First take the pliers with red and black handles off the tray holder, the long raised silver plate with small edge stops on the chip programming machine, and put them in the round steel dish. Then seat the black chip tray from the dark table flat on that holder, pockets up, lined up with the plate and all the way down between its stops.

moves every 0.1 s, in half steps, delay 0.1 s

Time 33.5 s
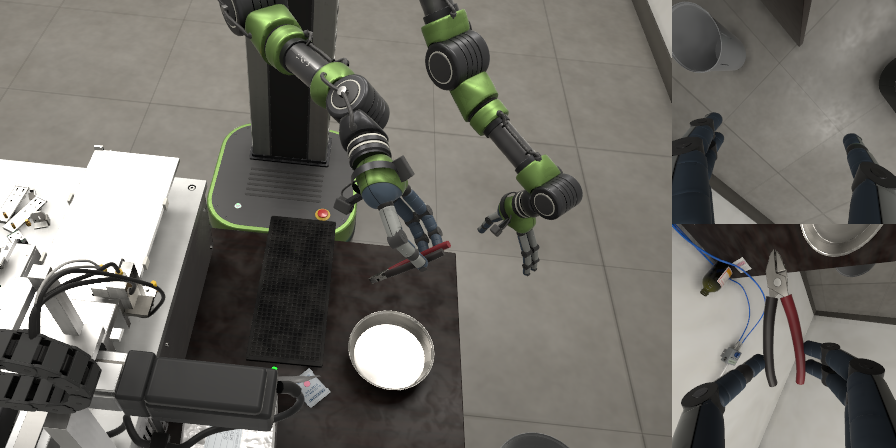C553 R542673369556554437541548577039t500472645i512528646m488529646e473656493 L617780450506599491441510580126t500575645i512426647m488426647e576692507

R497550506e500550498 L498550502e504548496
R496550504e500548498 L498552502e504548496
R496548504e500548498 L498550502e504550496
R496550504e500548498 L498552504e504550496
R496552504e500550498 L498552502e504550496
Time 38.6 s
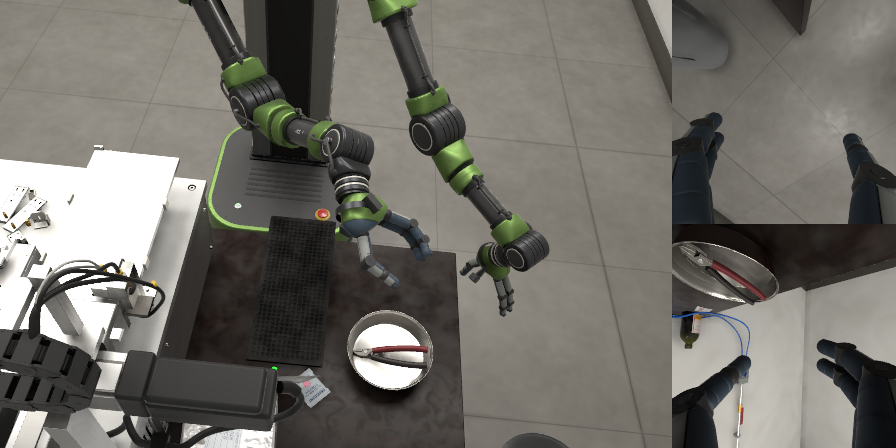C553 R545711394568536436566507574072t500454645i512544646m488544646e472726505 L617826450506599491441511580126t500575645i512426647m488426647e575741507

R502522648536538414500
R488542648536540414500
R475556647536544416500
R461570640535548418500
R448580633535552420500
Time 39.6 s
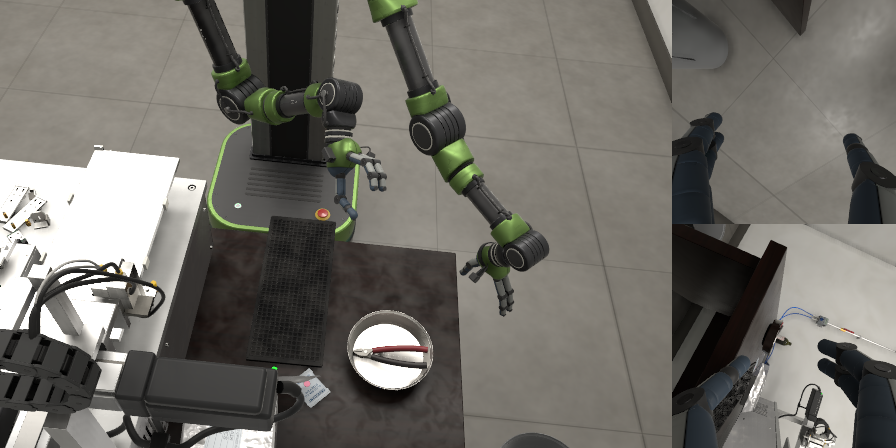C553 R528736447534509406541409507073t500454645i512544646m488544646e458757544 L617825450506599491441511580126t500575645i512426647m488426647e575741507

R372584552533570443500
R376570528530564451500
R391556498525554462500
R425534455516536476500
R456520418
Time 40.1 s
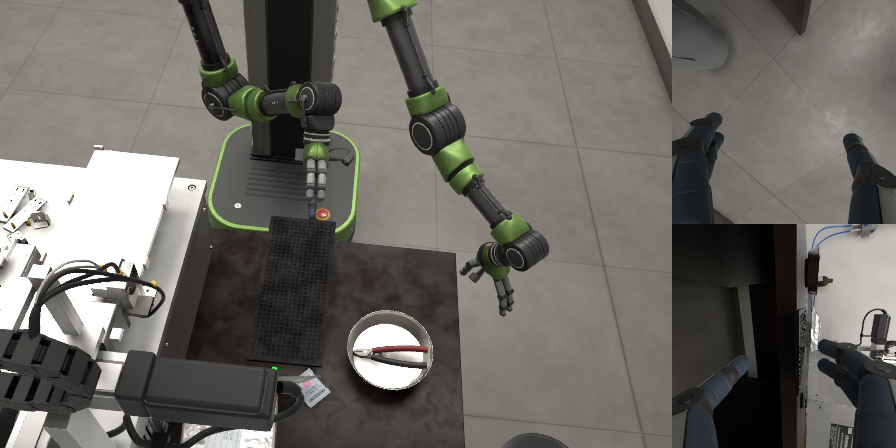C553 R503751453496524403502403476073t500454645i512544646m488544646e448762552 L617825450506599491441511580126t500575645i512426647m488426647e575741507

R478508392
R485506387
R488504397
R490502413
R493500442
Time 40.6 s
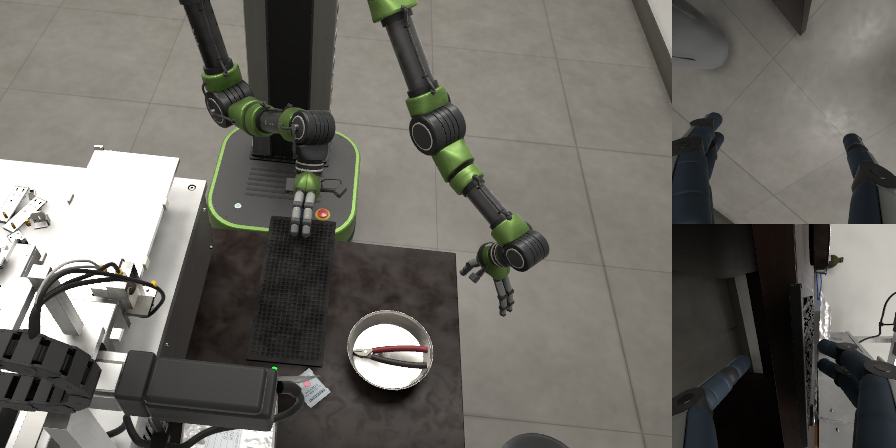C553 R499754434492526404498403474073t500454645i512544646m488544646e451759542 L617826450506599491441511580126t500575645i512426647m488426647e575741507

hold
hold
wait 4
R500500500
R502500498
hold
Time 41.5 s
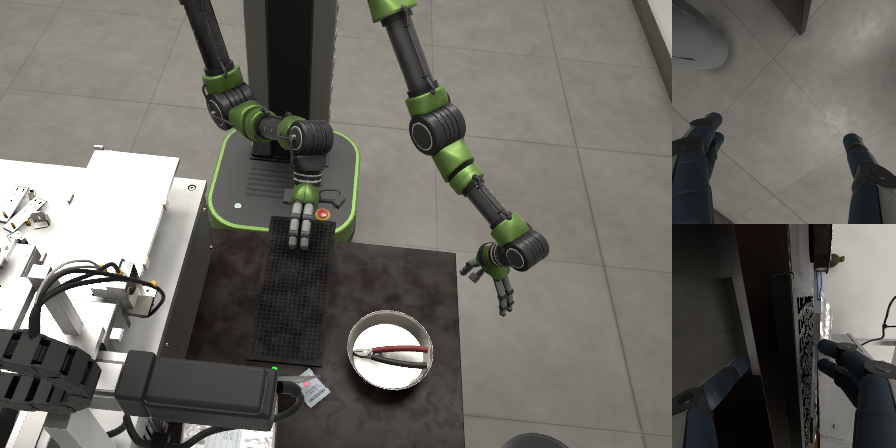C553 R498754427492526404498403474073t500454645i512544646m488544646e452757538 L617826450506599491441511580126t500575645i512426647m488426647e575741507

hold
hold
R498500502
R498504502
R496510502
R496514502
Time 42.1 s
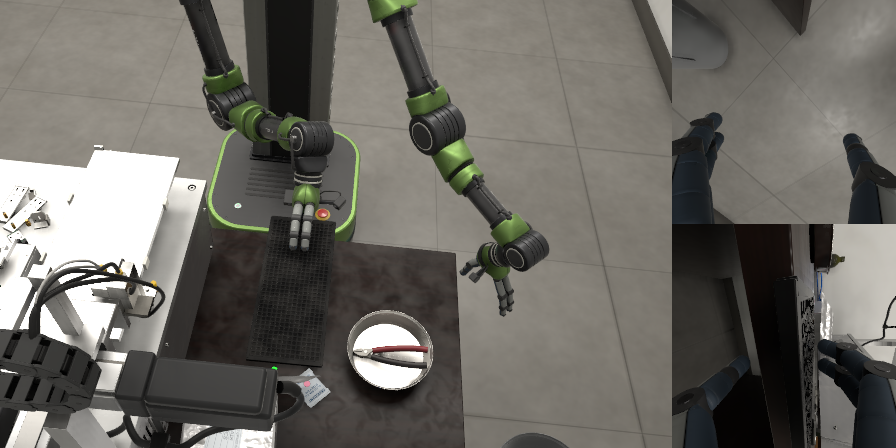C553 R498755426492526404498403474073t500454645i512544646m488544646e453757537 L617825450506599491441511580126t500575645i512426647m488426647e575741507

R496514502
R499510510
R500504522
R501502536
R502500548
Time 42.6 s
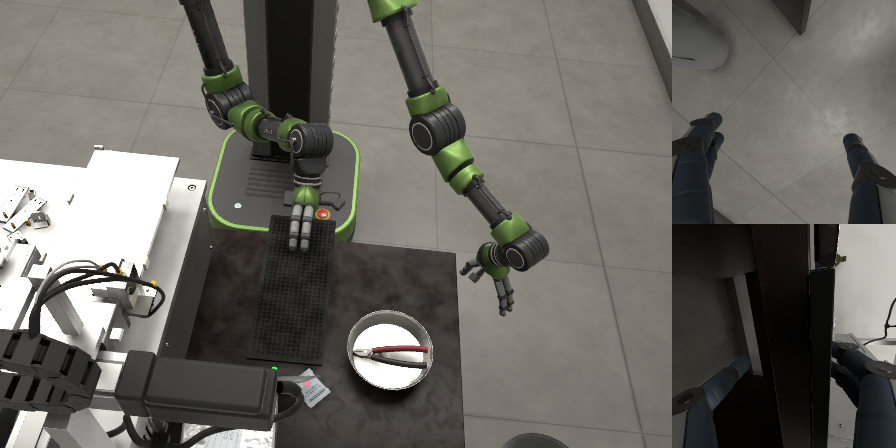C553 R498757428492526404498403474075t500454645i512546646m488546646e452758539 L617826450506599491441511580126t500575645i512426647m488426647e575741507

R503500554
R503500556m500498501
R503500550i500497501m500497501
R502496540t500502500i500498500m500498500
R500490524498500500500t500506500i500495500m500495500
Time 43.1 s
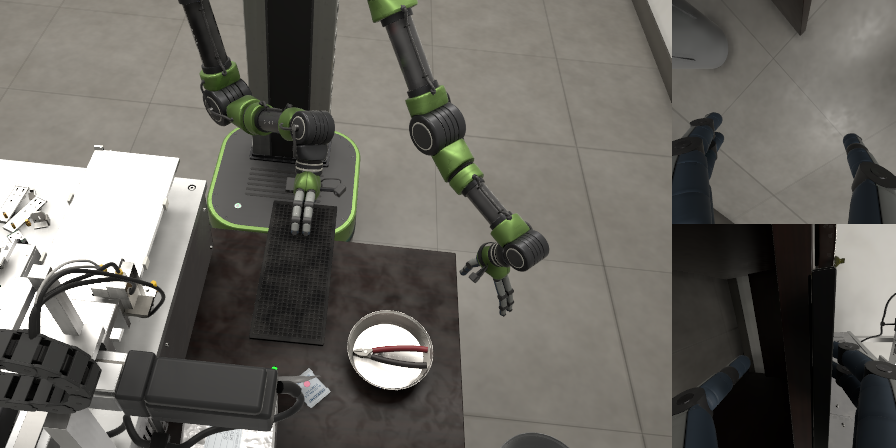C553 R499757438492526404498403474076t500454645i512547647m488547647e449760545 L617825450506599491441511580126t500575645i512426647m488426647e575741507

R501482512496498500500t500512500i500491500m500491500
R500478504490498501500t500516498i500487499m500488499
R500480502484500501500t500511498i500491499
R498488502480500502500t500513498i500487499m500487499
R498492502476500502500t500496502i500498501m500498501
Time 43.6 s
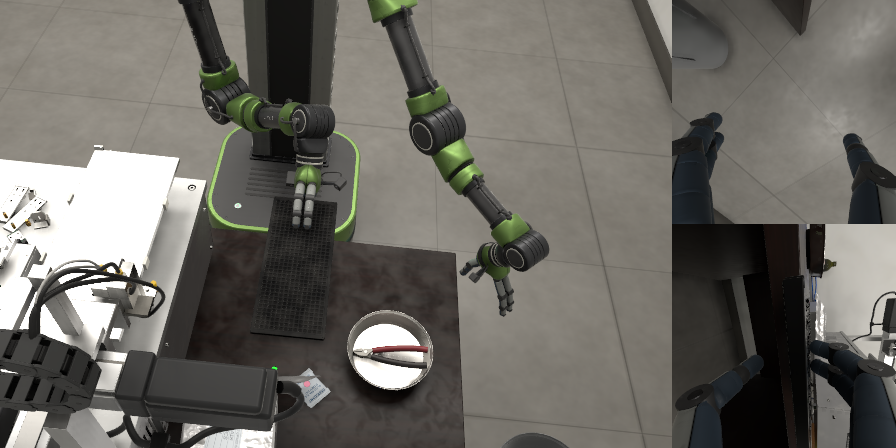C553 R499754440492520402498402480048t500470643i512535646m488535646e448761547 L617825450506599491441511580126t500575645i512426647m488426647e575741507

R498496502474500502500
R498494502474500500500t500495502i500500501m500500501
R498494502474500500500i500499500m500499500
R498494502474500502500t500503500i500496500m500496500
R500494502478500502500t500505499i500496499m500496499
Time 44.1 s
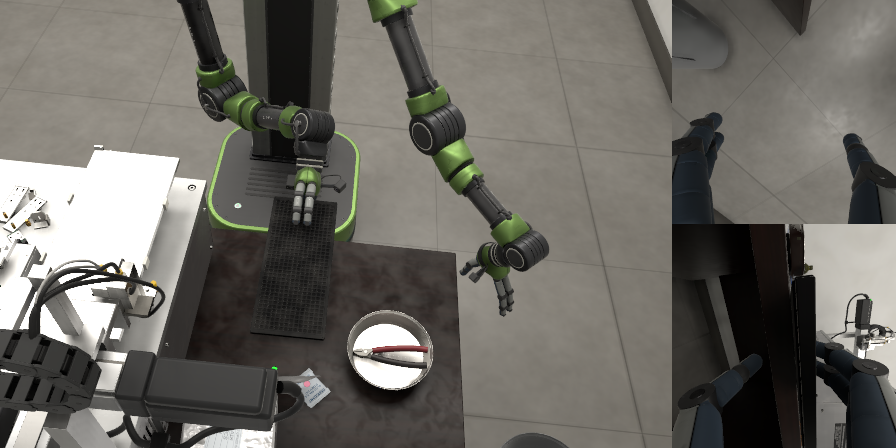C553 R499752440492503400499400497047t500468646i512532647m488532647e445763551 L617825450506599491441511580126t500575645i512426647m488426647e575741507

R500494504482500502500t500503500i500497500m500496500
R500492504488500501500t500503499i500498499m500497499
R498492504492500501500t500507499i500494499m500494499
R498490502t500504500i500496500m500495500
R498490502t500503501i500496501
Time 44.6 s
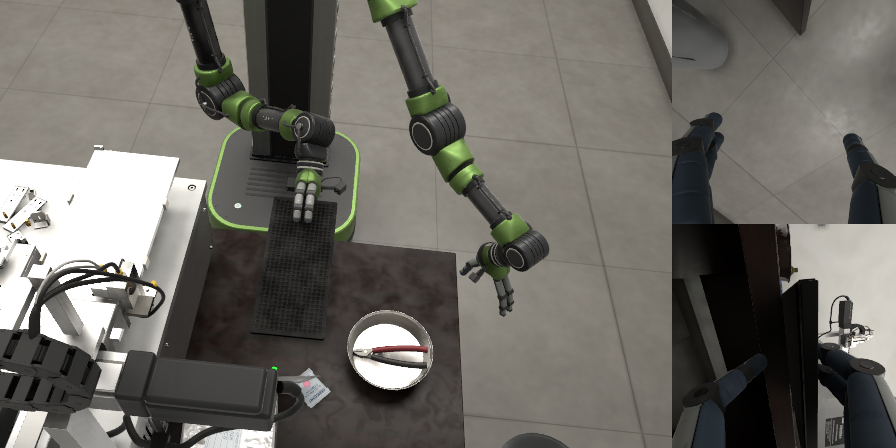C553 R499751440492492401501400508035t500474645i512526646m488526646e443763554 L617825450506599491441511580126t500575645i512426647m488426647e575741507

R498490502t500503501i500497501m500496501
R498490502t500504500i500496500m500496500
R498490502t500505500i500495500m500495500
R498490502i500495500m500496500
Rt500504499i500497499m500496499
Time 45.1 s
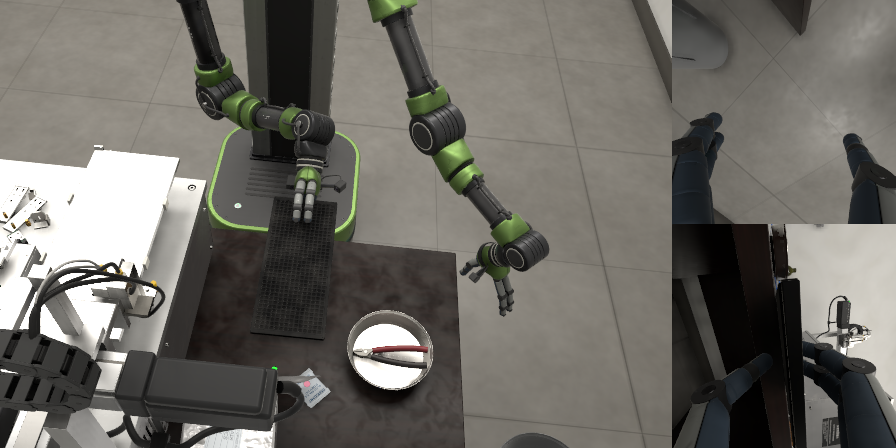C553 R499749441492492401501400508024t500480645i512521647m488520647e444763554 L617825450506599491441511580126t500575645i512426647m488426647e575741507

Rt500501500i500498500m500499500
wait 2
R498498498498500500500
R498498496t500504500i500496500m500496500
R497500494498500498500t500505500i500495500m500495500
Ri500495500m500495500
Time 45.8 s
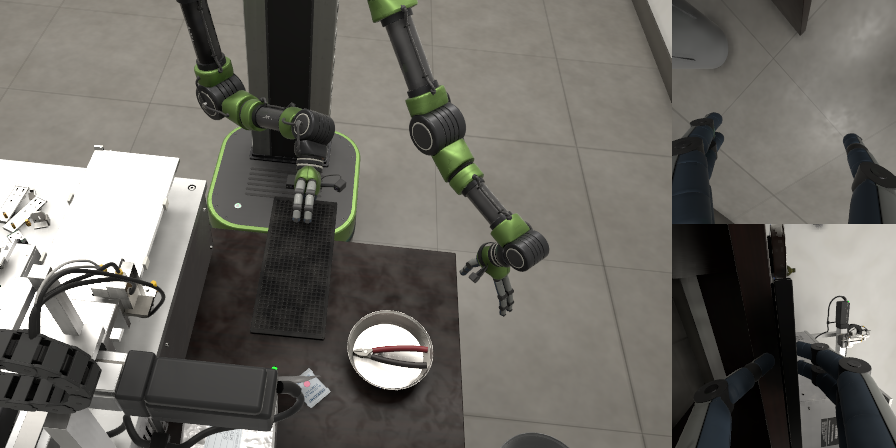C553 R499749440492491401501400509019t500482645i512518647m488518647e444763553 L617825450506599491441511580126t500575645i512426647m488426647e575741507

R498500500t500505500i500495500m500495500
R498498502t500505500i500495500m500495500
Rt500505500i500495500m500495500
Rt500505500i500495500m500495500
Rt500504498i500497498m500496498
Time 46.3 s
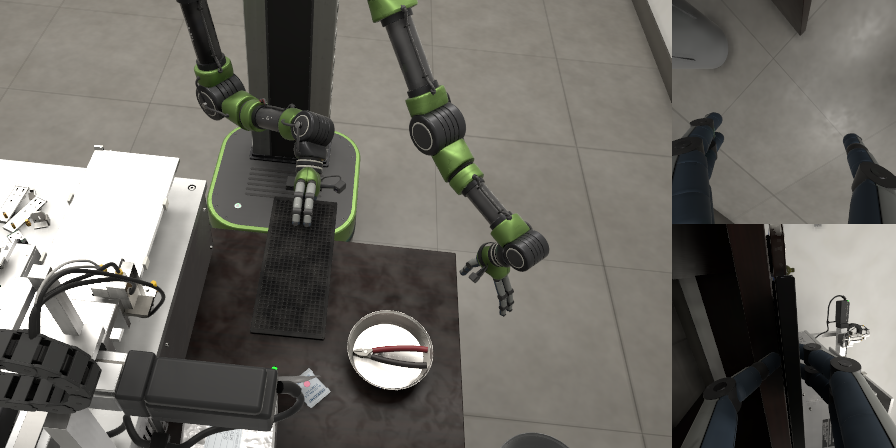C553 R499749440492491401500400509005t500489646i512511647m488511647e444763553 L617825450506599491441511580126t500575645i512426647m488426647e575741507

Rt500514493i500489495m500489495
Rt500523486i500482490m500482490
Rt500525485i500480490m500480490
Ri500480490m500480490
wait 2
R498496504492500501500
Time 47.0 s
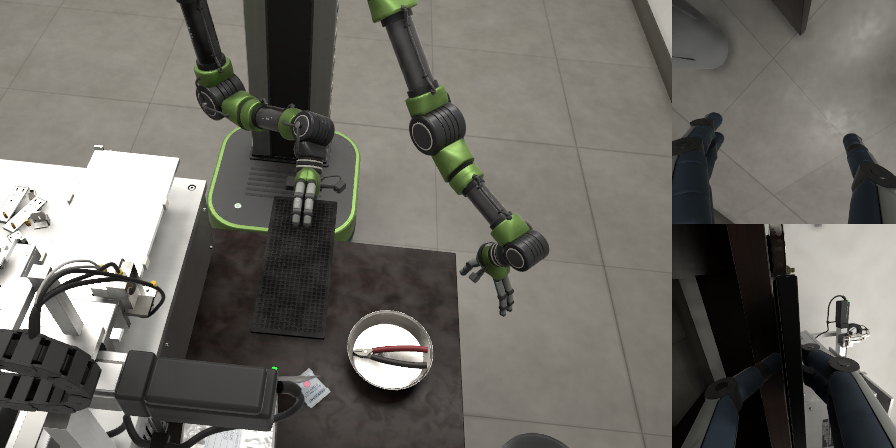C553 R499749440492491401500400509001t500491644i512509646m488509646e444763553 L617825450506599491441511580126t500575645i512426647m488426647e575741507

R499492508486500501500
R499490512476500502500
R499482516470500503500
R500466520470500505500
R502446520474500502500
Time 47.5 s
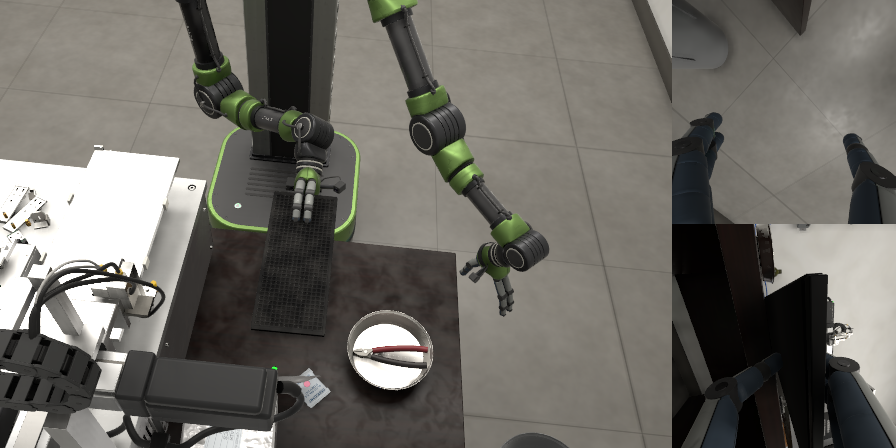C553 R499747441492480402501402520001t500492644i512510646m488510646e442764555 L617826450506599491441511580126t500575645i512426647m488426647e575741507

R502430520482500502500t500522488i500478489m500478489
R501422516
R499430514
R499442510
R499464506
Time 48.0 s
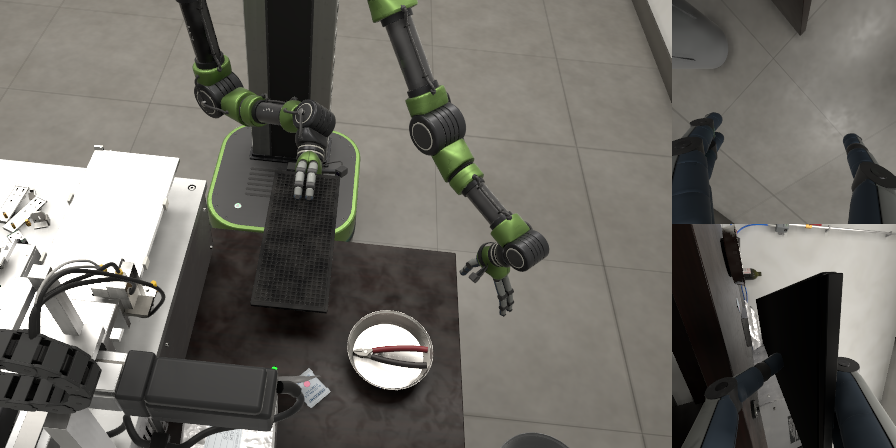C553 R499733445493469405503405531001t500492644i512510647m488510647e442764556 L617826450506599491441511580126t500575645i512426647m488426647e575741507

hold
hold
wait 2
R498496502 L500494502
R498488502e502488500 L500488502e502486498
R498476502e502476500 L500476502e502474498
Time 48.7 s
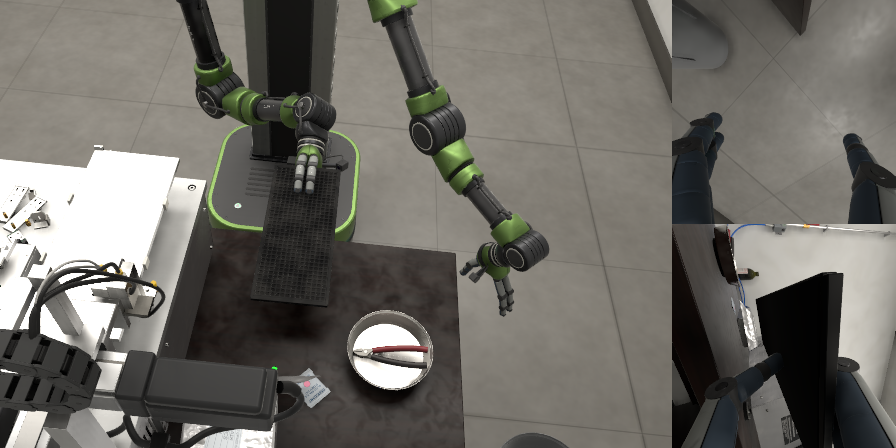C553 R499730445493469405503405531001t500492644i512510647m488510647e443764555 L617825450506599491441511580126t500575645i512426647m488426647e575741507

R498460502t500521489i500478488m500478488e500462500 L498462502e502458496
R498448502e502452498 L498448502e502450498
R498438502e504446498 L498436502e500448500
R498434502e504444496 L498432502e498448502
R498436502e504444498 L498434502e500446500
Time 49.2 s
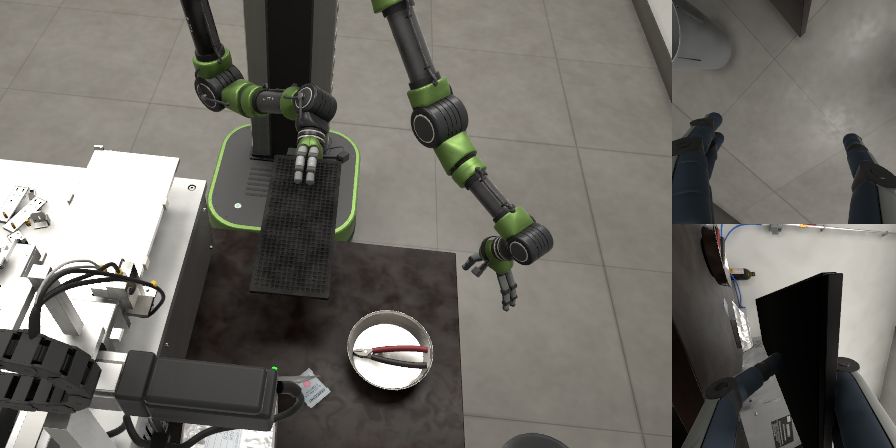C553 R499722445493469405503405531001t500492644i512510647m488510647e443757555 L617818450506599491441511580126t500575645i512426647m488426647e575734507

R498440502e502444498 L498440502e502442498
R498440502e502444498 L498440500e502442498
R498444502e502444498 L498442500e502442498
R498442502e502446498 L498442500e502444498
R498446502e502446498 L498446502e502444498
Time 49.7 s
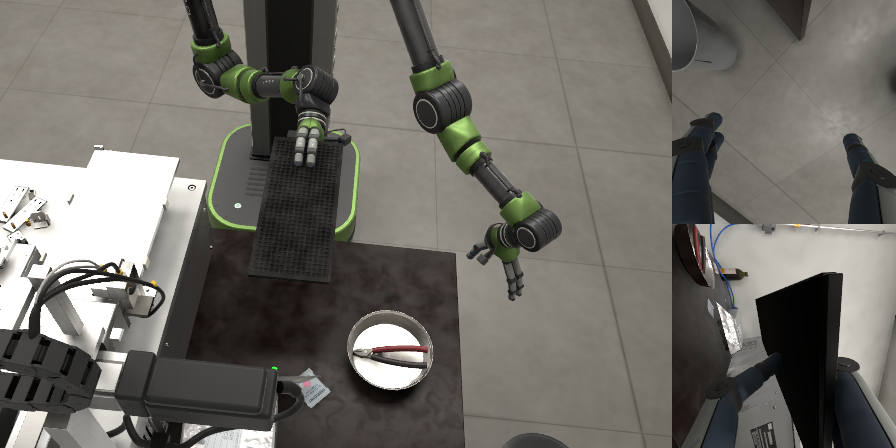C553 R499710445493469405503405531001t500492644i512510647m488510647e444745555 L617805450506599491441511580126t500575645i512426647m488426647e575723508

R498444502e502446498 L500444502e502444498
R498448502e500446500 L500446502e502442498
R498446502e500446500 L500444502e502442498
R498446502e500446500 L498446502e502442498
R498442502e502446498 L498442502e502444498
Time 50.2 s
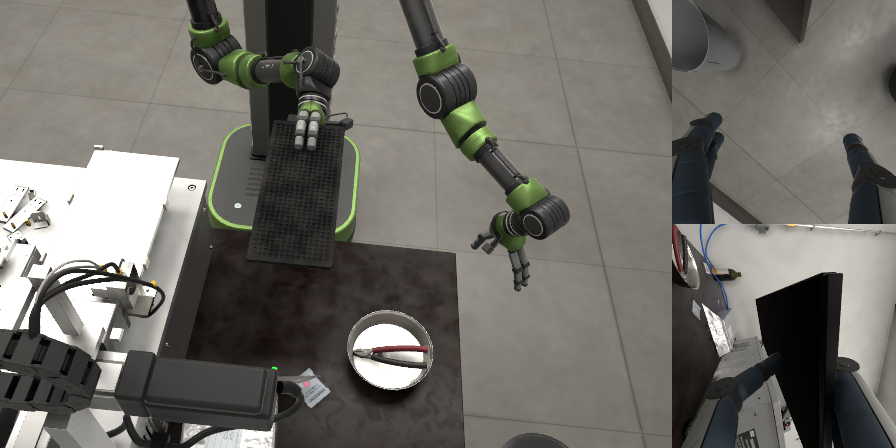C553 R499699445493469405503405531001t500492644i512510646m488510647e444734555 L617794450506599491441511580126t500575645i512426647m488426647e575712508

R498444502e502446498 L498444502e502444498
R498446502e502446498 L498444502e502444498
R498446502t500520490i500477488m500477488e502446498 L498444502e502444498
R498446502e502446498 L498446502e502442496
R498448502e500446500 L498450502e504440496
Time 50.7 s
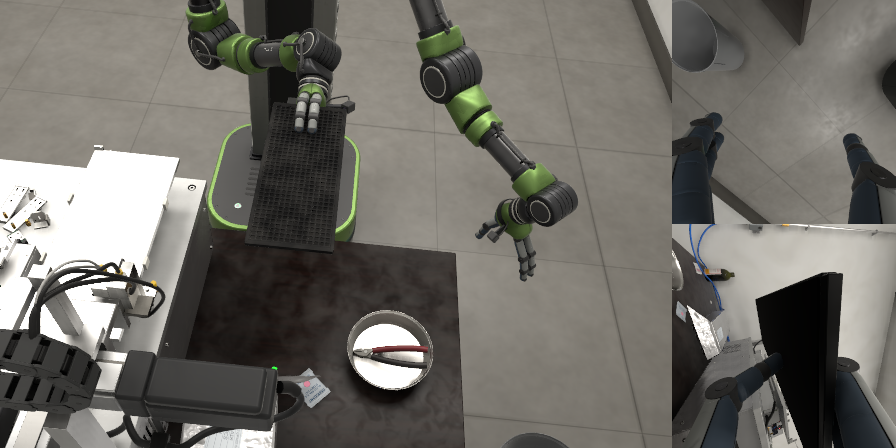C553 R499688445493469405503405531001t500492644i512510647m488510647e444723555 L617783450506599491441511580126t500575645i512426647m488426647e575701508

R498458502e498448502 L498458502e505438491
R498470502e498462502 L498470502e505452493
L498482502
hold
hold
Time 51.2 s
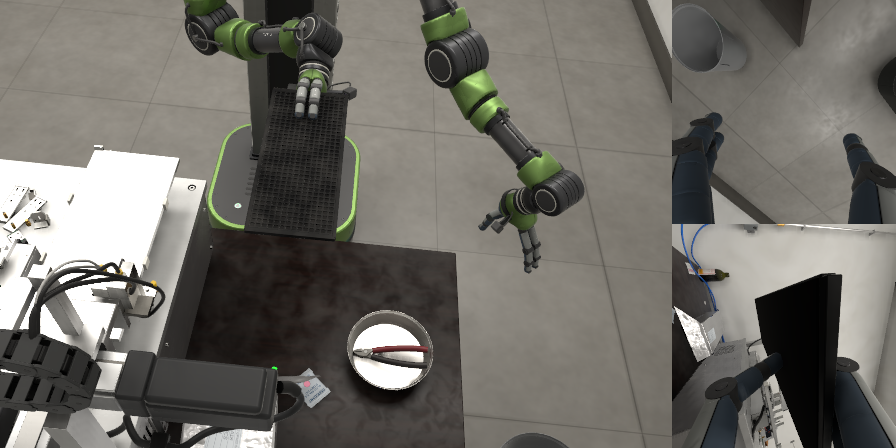C553 R499680445493469405503405531001t500492644i512510646m488510647e443714555 L617776450506599491441511580126t500575645i512426647m488426647e575691507

R479482494
R458470484
R423458473500502500500
R396456465
R370460464
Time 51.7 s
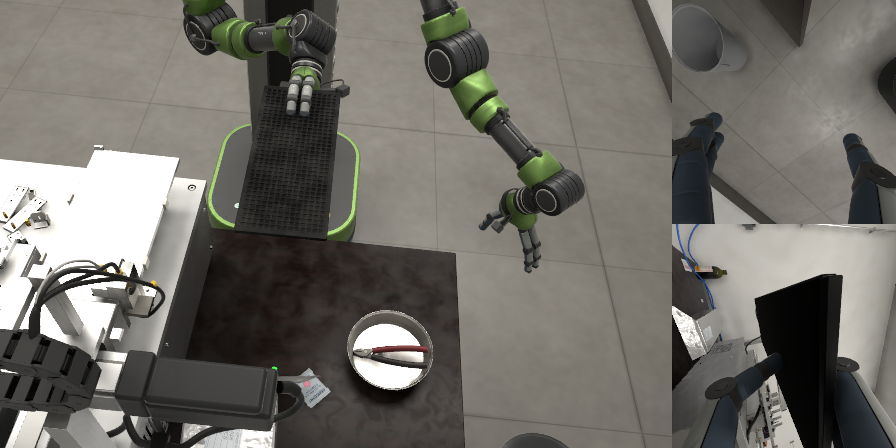C553 R496678443493469405503405531001t500492644i512509646m488509647e442714555 L617776450506599491441511580126t500575645i512426647m488426647e575691507

R354468465
R345480470
R341486473
R339492473
R341494475
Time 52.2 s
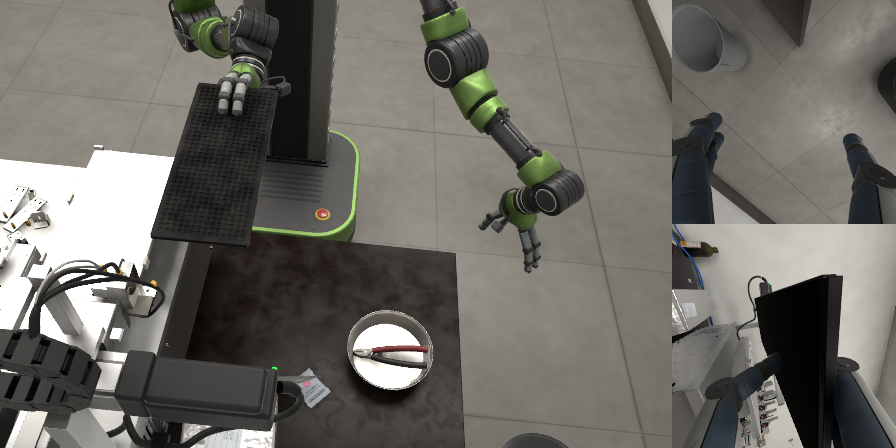C553 R465671435492470405503405530001t500491644i512509646m488509647e433715558 L617776450506599491441511580126t500575645i512426647m488426647e575691507

R347500476
R361510479
R392524482
R424538487t500520490m500477487
R459534494
